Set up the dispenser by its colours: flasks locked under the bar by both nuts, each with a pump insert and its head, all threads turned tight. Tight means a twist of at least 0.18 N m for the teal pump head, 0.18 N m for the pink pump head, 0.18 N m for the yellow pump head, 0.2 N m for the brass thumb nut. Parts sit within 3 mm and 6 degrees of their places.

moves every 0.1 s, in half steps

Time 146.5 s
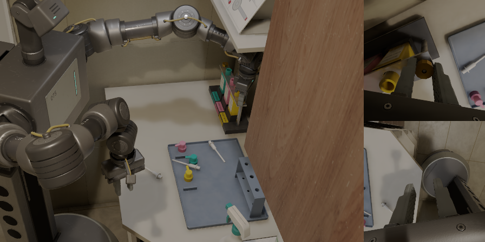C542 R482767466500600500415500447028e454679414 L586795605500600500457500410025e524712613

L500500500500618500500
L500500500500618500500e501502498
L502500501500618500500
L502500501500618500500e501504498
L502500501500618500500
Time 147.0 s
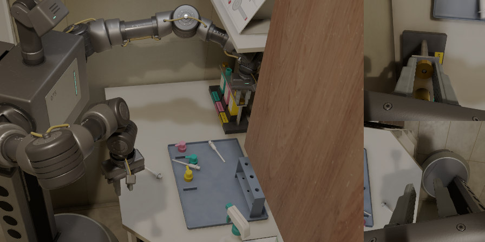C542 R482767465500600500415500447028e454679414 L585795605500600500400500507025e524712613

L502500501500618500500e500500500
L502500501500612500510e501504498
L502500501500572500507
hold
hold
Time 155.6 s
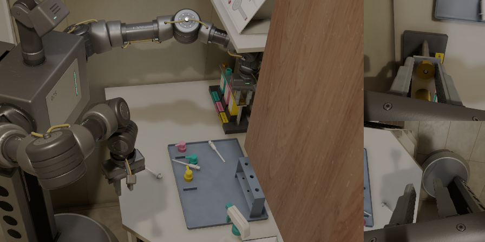C542 R482767466500600500415500447028e454679414 L586796605500600500401500483032e525716613

L497500501500380500500e499500497
L498498499500380500500e499496497
L498498499500382500500e499496497
L500500500500382500500e500498500
L500500500500382500500e500498500
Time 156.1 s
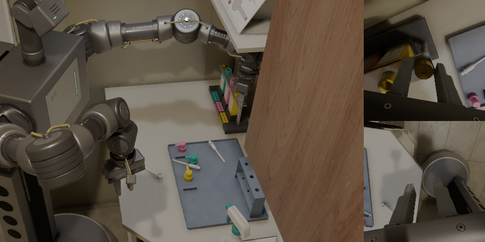C542 R482767465500600500415500447028e454679414 L586796605500600500460500408032e525716612

L500500500500382500500
L500500500500382500500e502508497
L497500501500382500500
L499498502500390500468e502506501
L500500500500430500500
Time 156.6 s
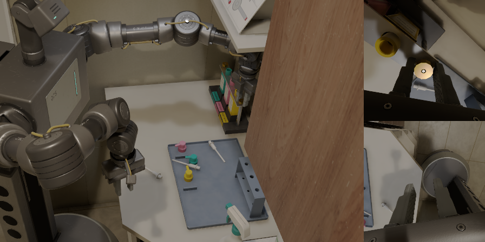C542 R482767466500600500416500447028e454679414 L586796606500600500567500425025e525718612

hold
hold
hold
hold
L501500498500548500500
L501500498500598500500
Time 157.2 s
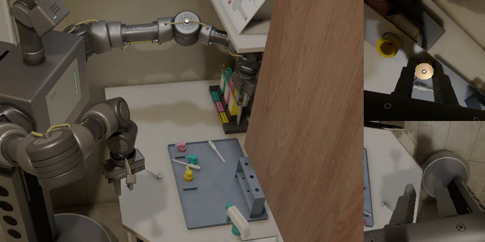C542 R482767466500600500416500446028e454679414 L586796606500600500561500421025e525717611

L501500498500620500500e494472513
L501500498500620500500
L500500500500618500500
L500500500499618502500e499494502
L500500500499618502500e500500500
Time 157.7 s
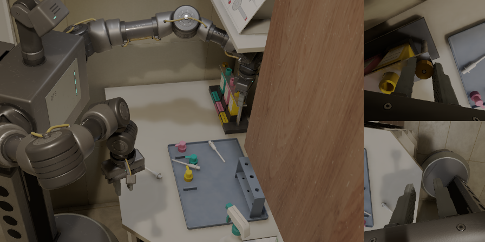C542 R482767465500600500415500447028e454679414 L586796605500600500447500415025e524712613

L500500500500618500500e501504498
L500500500500618500500
L500500500500618500500e500500500
L502500501500618500500e501506498
L502500501499618502500
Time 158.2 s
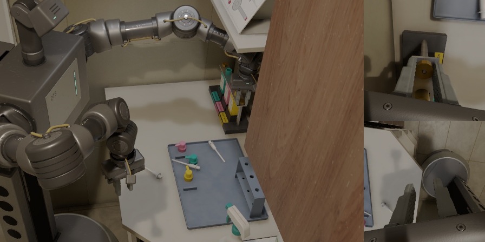C542 R482767465500600500415500447028e454679414 L585796605500600500400500507025e524712613

L502500501500620500500e501502498
L502500501500612500510
L503500502500570500507
L503500502500528500500
hold
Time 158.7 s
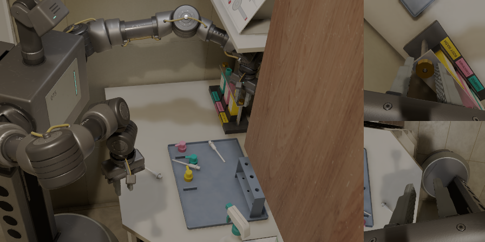C542 R482767466500600500415500447028e454679414 L586796606500600500425500566032e524712613

L500502500500492500500
L500500500500450500500
L500498500500408500500
L498498499500386500500
L497502501500382500500
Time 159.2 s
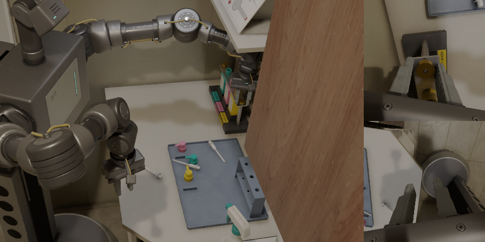C542 R482767465500600500415500447028e454679414 L586796605500600500400500504032e525715613

L500502500500382500500e501508498
L500500500502384501500e500496496
L498498499502382501500e500496496
L498498499500382500500e500502500
L500500500500382500500e501502503
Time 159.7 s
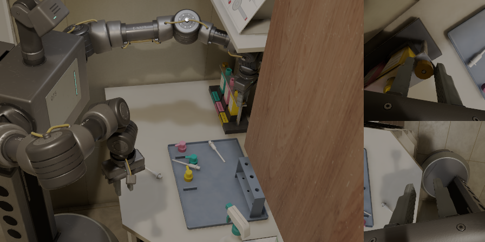C542 R482767465500600500415500447028e454679414 L586796605500600500441500419032e525716612

L499502502500382500500e500502500
L500500500500382500500e500498500
L500500500500380500500
L500498500500382500500e501504498
L500500500500390500468
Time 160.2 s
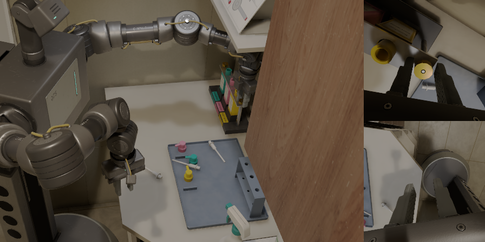C542 R482768465500600500415500447028e454679414 L586796606500600500553500415032e525717612

L500498500500432500500
L498500499500472500500
hold
L501500498
hold
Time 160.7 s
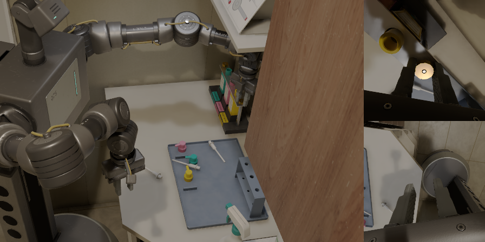C542 R482767466500600500416500447028e454679414 L586796606500600500570500429025e525718611

L501500498500510500500
L501500498500550500500
L501500498500594500500
L501500498500614500500
L501500498498618499500e494474513
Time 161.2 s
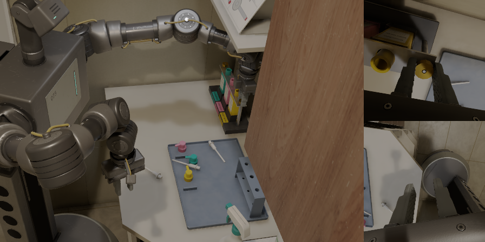C542 R482767466500600500415500447028e454679414 L586796606500600500511500401025e525716612

L501500498500618500500
L500500500500620500500e497484505
L500500500500618500500e500500500
L500500500500618500500
L500500500500620500500e500500500
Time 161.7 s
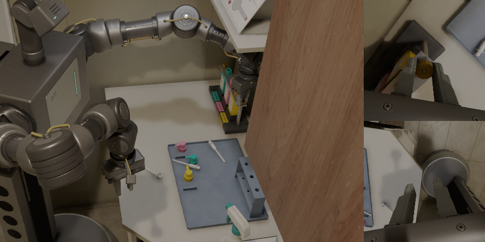C542 R482767465500600500415500447028e454679414 L586796605500600500423500436025e524712613

L502500501500620500500e501504498
L502500501500618500500e501504498
L502500501500618500500e501504498
L502500501500618500500
L502500501500610500510e500498496
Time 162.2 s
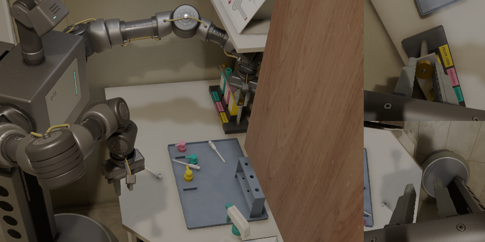C542 R482767465500600500415500447028e454679414 L585796605500600500412500548025e524712614

L502500501500570500507
L503500499500528500500
hold
L500500500500492500500
L500500500500450500500
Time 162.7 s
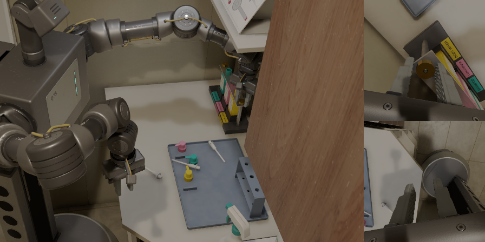C542 R482767465500600500415500447028e454679414 L586796605500600500421500561032e524712613

L500500500500406500500
L500500500500386500500
L499500502500382500500e502514497
L499500502500380500500e500504496
L497500501500382500500e499500497
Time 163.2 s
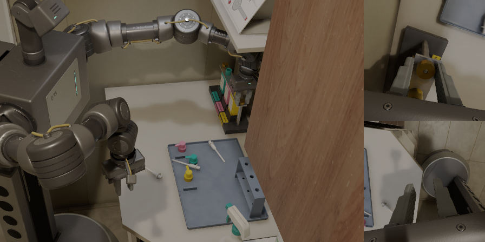C542 R482767466500600500415500447028e454679414 L586796606500600500408500462032e525716613

L498500499500382500500e499498497
L500500500500382500500e500500500
L500500500500382500500e500500500
L500500500500380500500e500498500
L500500500500380500500e500498500
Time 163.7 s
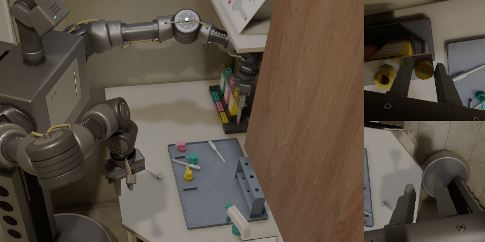C542 R482767466500600500415500447028e454679414 L586796606500600500491500400032e525716612

L500500500500382500500e501504498
L500500500500382500500
L500500500500390500468e503514495
L498500499500430500500
L497500501500474500500
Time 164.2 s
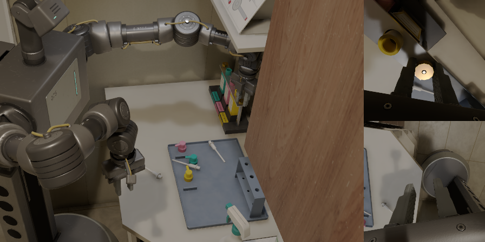C542 R482767466500600500416500446028e454679414 L586796606500600500569500428025e525718612

L499500497
hold
hold
L499500497500550500500
L499500497500598500500
L499500497499620502500e496474507
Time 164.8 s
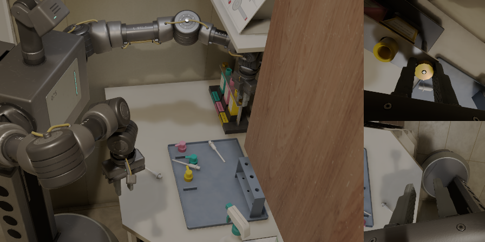C542 R482767466500600500416500447028e454679414 L586796606500600500543500410025e525717612

L499500497499620502500
L498500499500620500500
L498500499500620500500e498490503
L498500499500618500500e500500500
L500500500500618500500e501504498
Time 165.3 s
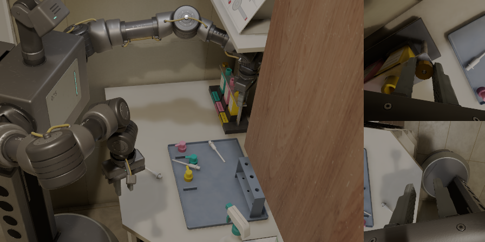C542 R482767465500600500415500447028e454679414 L586796605500600500447500415025e524713613

L500500500500618500500e501502498
L500500500500612500500
L502500501500572500500
hold
L501500503500504500500
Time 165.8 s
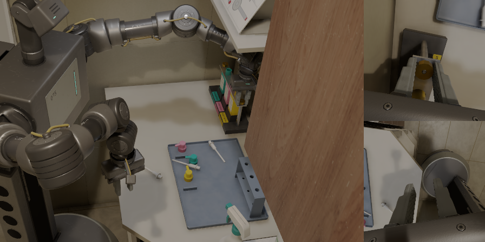C542 R482767465500600500415500447028e454679414 L586796605500600500401500484025e524712613

hold
hold
L502500501500548500500e502510497
L502500501500596500500e502510497
L502500501500618500500e501506498
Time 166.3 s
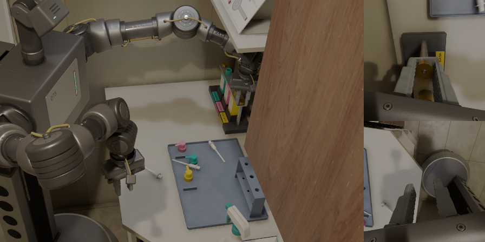C542 R482767465500600500415500447028e454679414 L585796605500600500400500507025e524713613

L503500502500612500500
L502500501500572500500
hold
L501500498500506500500
hold
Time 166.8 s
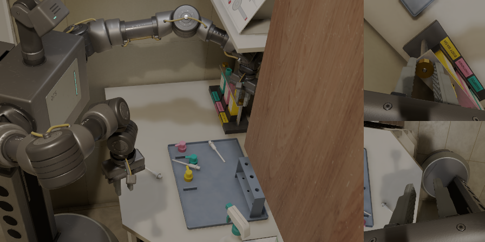C542 R482767466500600500416500447028e454679414 L586796606500600500424500565025e524712613

L501500498500502500500
L501500498500510500500e502510501
L501500498500518500500e502510501
L501500498500514500500
hold
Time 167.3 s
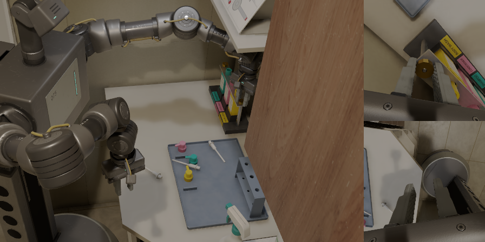C542 R482767466500600500415500447028e454679414 L586796606500600500430500571025e525713613

hold
L501500498500502500513
hold
hold
hold
L498496499
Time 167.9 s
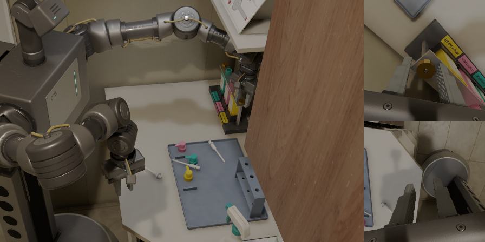C542 R482767465500600500415500447028e454679414 L586796605500600500430500572038e525713613

L495472497500502500500
L485450486502508501500
L457454455504524505500
L426474425508542510500
L411494408509550512500
